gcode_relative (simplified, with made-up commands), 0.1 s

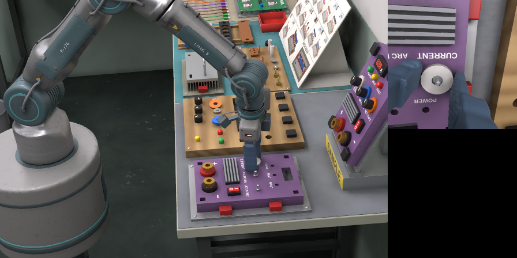R 534 -277 851, 8 14 -99, 52 84 16, 38. Base. Camera 1 -1546 1827, 24 81 -54, 94 -33 -7

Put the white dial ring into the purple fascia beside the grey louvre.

G91 G1 X0.2 Y0.1 Z-0.7 A0.0 B0.0 C0.0 S51.2
